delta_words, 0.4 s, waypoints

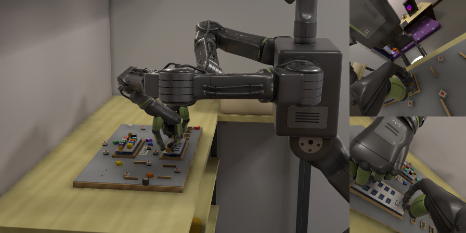R 1 527 1771, 0 100 -1, -99 1 14, 9, tips 14 33 124, 22 48 121, 9 66 126, -10 41 57, -22 41 52. L -23 525 1642, 0 100 0, -100 0 1, 9, tips 21 -34 124, 25 -63 126, 5 -52 121, -10 -41 57, -22 -41 51. Base. Camera 581, 0 26 97, 100 0 0

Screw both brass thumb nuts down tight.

R left 1 away 4 ccw 36 tipright 1 open 17t501496501i502525505m498499499r500499506l500498506 L left 2 down 1 ccw 36 open 13t494506501i499497499m501488504r500501507l500501507 B500499500
